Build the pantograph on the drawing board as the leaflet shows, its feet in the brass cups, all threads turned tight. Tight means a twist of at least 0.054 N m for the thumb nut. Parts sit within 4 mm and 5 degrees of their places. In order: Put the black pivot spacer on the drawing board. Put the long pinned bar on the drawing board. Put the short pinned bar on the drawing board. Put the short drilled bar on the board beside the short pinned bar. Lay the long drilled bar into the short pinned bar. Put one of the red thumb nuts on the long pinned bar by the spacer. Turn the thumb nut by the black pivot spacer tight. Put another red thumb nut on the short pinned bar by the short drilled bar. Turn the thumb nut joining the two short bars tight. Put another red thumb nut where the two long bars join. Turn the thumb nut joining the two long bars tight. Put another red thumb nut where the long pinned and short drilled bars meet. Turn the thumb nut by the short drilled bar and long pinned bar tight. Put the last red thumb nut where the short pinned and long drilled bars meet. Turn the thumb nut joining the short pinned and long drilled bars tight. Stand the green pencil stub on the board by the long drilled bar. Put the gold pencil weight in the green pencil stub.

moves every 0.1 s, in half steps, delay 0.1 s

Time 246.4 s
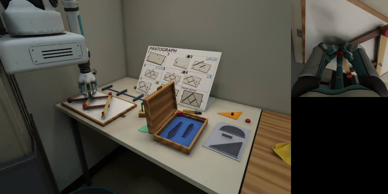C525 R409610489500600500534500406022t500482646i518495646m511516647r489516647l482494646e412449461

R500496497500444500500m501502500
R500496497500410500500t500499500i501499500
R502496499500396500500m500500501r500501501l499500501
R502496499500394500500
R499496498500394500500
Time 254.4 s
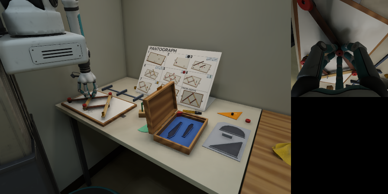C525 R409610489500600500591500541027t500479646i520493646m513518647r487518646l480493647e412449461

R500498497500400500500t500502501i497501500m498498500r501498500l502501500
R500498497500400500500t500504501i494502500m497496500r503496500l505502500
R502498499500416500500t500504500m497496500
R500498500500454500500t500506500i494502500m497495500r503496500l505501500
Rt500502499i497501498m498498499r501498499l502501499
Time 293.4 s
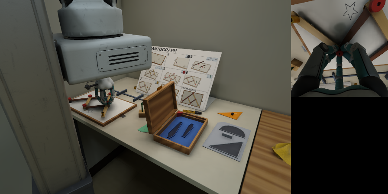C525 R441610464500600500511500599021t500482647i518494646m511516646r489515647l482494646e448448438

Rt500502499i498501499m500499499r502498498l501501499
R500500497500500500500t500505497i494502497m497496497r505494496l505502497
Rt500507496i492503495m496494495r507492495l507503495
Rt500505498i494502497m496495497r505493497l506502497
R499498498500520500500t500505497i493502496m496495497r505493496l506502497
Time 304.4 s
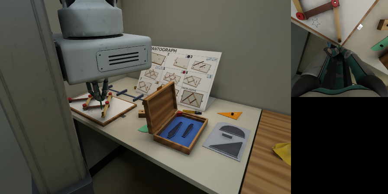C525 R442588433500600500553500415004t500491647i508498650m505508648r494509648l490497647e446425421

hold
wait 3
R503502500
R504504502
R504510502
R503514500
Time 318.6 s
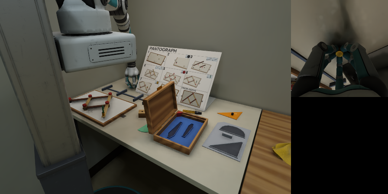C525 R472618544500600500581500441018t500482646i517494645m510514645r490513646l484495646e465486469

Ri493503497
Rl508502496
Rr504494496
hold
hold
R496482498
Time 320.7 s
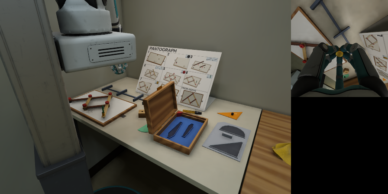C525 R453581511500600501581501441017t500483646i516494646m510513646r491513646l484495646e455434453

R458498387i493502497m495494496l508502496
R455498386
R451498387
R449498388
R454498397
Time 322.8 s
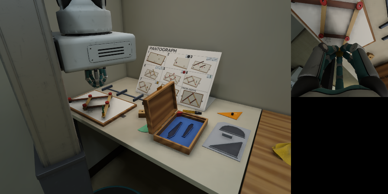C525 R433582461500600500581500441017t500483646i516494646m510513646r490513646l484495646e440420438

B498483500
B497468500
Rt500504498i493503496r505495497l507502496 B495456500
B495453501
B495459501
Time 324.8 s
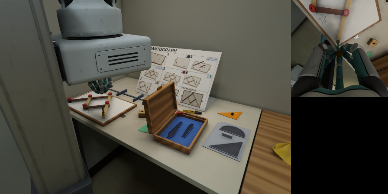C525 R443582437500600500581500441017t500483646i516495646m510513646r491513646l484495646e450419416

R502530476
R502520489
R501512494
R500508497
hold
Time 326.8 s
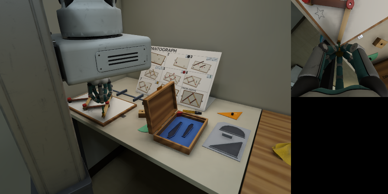C525 R443592433500600500581500442017t500483646i516495646m510513646r491513646l484495646e447427424

R500510497
R500510497
R500510497
R502510499
R502510499
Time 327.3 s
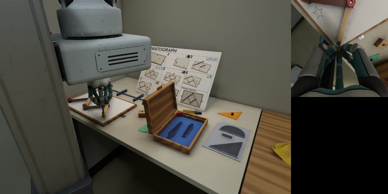C525 R443595433500600500581500442017t500483646i516495646m509514645r490513646l484495646e446430426

R500510497
R500510497
R499510498m496494497r505495497l507503497
R498510497
R498506497
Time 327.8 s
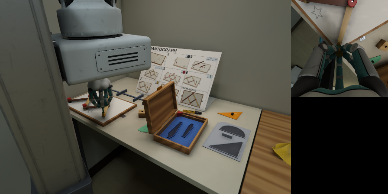C525 R443598433500600500581500441017t500483646i516495646m509514646r490513646l484495646e445433428

R498504497
hold
hold
R502498499
hold
Rt500503499i495501498m496495497r504495497l505502497
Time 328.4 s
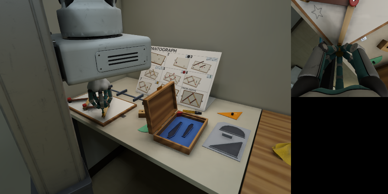C525 R443599433500600500581500442018t500483646i516495646m510514646r490513646l484495647e444435429

Rt500501500i498500499m499498499r501498499l502501499
Rt500499500i501500500m500501500r500501500l499500500
Rm500501500
Ri501500500m500501500r499501500l499500500
Rt500499500m501501500
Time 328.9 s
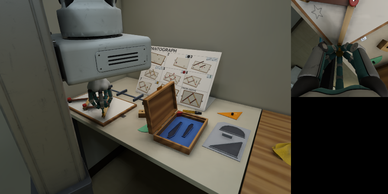C525 R443599433500600500581500442020t500481646i518494646m511515646r490515647l483495647e444434429

Rt500497500i503499500m502502500r498502500l497499500
hold
Rm502502500r498503500l496499500
Rt500499500m501502500l497499500
Rt500499500
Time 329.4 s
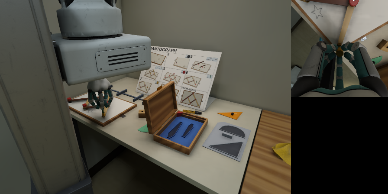C525 R443599433500600500581500442026t500479646i521493646m513517646r488517646l479494647e444434429

R502496499t500498500i502499500m501502500r499502500l498499500
R502486499t500495500i505498500m503504500r497504500l496498500
R500474500t500492500i508497500m505507500r495507500l493497500
R495458506500498500500t500490500i510497500m506508500r494509500l490497500
R490446513500494500500t500489500i511496500m507509500r493509500l489497500
R483438520500490500500t500489500i511496500m507510500r493509500l489496500
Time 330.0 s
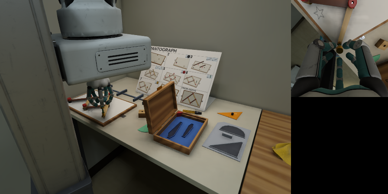C525 R442594434500600500581500442043t500470646i528491646m517524646r483524646l472491647e445430425

R469426538500484500500t500491500i510497500m506508500r494508500l491497500
R452414560500476500500l494498500
R438408578500472500500
R431414586498470501500
R429432590498470501500
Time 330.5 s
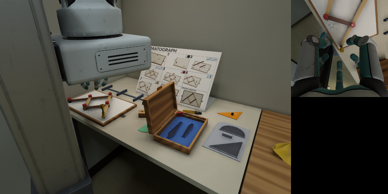C525 R432573447500600500590500457069t500458646i541487646m525534646r475534646l460487647e446416411

R431452586500470500500
R439474575501472502500
R451492561501476502500
R468502541500482500500
R481504524500488500500
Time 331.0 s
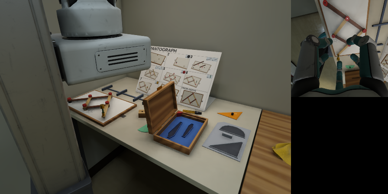C525 R414562468500600500598500482069t500458646i541487646m525534646r475535646l459487647e442418412

hold
hold
R502500499
hold
hold
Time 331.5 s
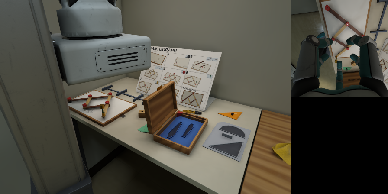C525 R412563471500600500599500487069t500458646i541487646m525534646r475535646l459487647e440420414

hold
hold
hold
hold
hold
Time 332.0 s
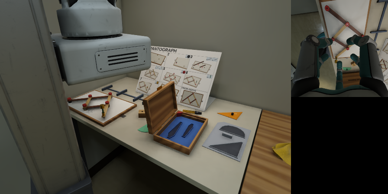C525 R412563471500600500599500487069t500458646i541487646m525534646r475535646l459487647e440421414

hold
hold
hold
hold
hold
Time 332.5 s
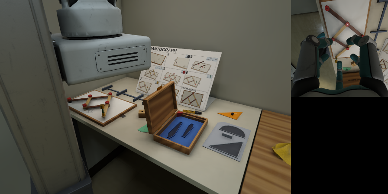C525 R412563471500600500599500487069t500458646i541487646m525534646r475535646l459487647e440421414

done
